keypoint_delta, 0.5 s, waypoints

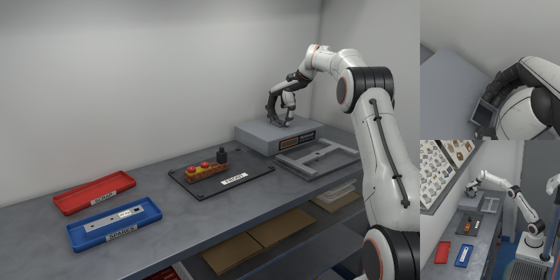R 273 436 1178, 0 100 -1, -54 1 84, 44, tips 21 33 176, 34 99 178, 9 99 178, -15 61 80, -31 59 72. Base. Camera 531, -1 40 92, 100 3 0

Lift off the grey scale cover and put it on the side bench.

R500517500492500513509500488t502524494i499488497m499487496r500500499l501500500 B500500500
